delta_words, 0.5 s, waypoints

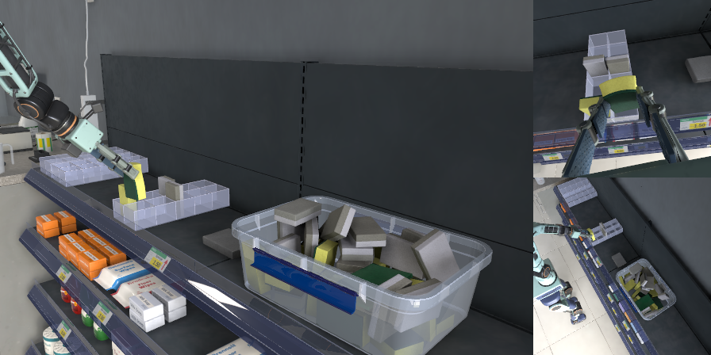R -373 315 1181, 53 70 48, 73 -8 -68, 46. Camera 480, 0 27 96, 100 -1 0

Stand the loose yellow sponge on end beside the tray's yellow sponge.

R down 13 away 3 tipaway 3 cw 5 tipleft 4 close 1
